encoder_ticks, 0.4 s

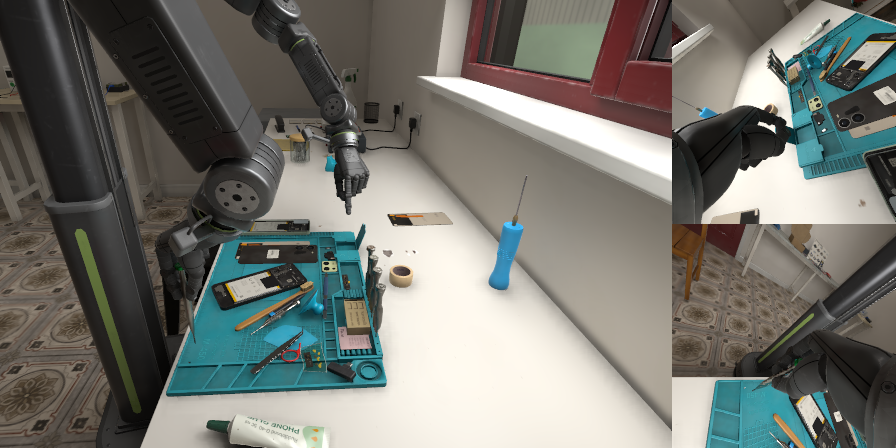R joints -6 83 -60 92 -69 56 32, 114 -436 881, -6 0 -100, -70 72 4, 3, tips 12 31 104, 20 46 106, 5 47 105, -8 34 52, -18 34 47. L joints 58 -2 -120 53 114 -19 -45, 421 -119 842, -6 0 -100, -13 99 1, 0, tips 28 -65 79, 24 -89 104, 5 -33 54, -8 -32 49, -18 -31 46. Torso joints 925. Base. Camera 190 -866 1180, 24 86 -45, 96 -26 2
1982,2987,1368,3099,1266,2680,2415,3,12,31,104,20,46,106,5,47,105,-8,34,52,-18,34,47,2708,2023,687,2646,3340,1837,1532,0,28,-65,79,24,-89,104,5,-33,54,-8,-32,49,-18,-31,46,925,0,0,2048

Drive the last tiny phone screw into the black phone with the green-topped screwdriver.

2005,2928,1344,3097,1092,2720,2411,0,12,34,103,20,43,105,5,46,105,-8,35,52,-17,34,47,2707,2023,688,2646,3340,1837,1531,0,28,-65,79,24,-92,102,5,-33,54,-8,-32,49,-18,-31,46,926,0,0,2048
